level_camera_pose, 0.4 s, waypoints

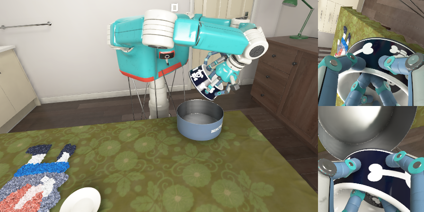R 196 303 614, -39 85 36, -60 -53 60, 25, tips 0 -27 123, 34 0 123, 0 12 125, -11 0 125. L 202 251 719, -86 50 -5, 15 35 92, 15, tips 0 22 120, 18 0 120, 0 -6 120, -5 0 120. Camera 1235, -3 52 85, 100 7 0
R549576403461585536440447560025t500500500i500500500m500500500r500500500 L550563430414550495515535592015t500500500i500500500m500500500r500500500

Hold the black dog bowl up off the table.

R549576403461585536440447560005t500527485i460500478m500463468r538500466 L551562430414550495515536592000t500482491i476500484m500526477r525500478
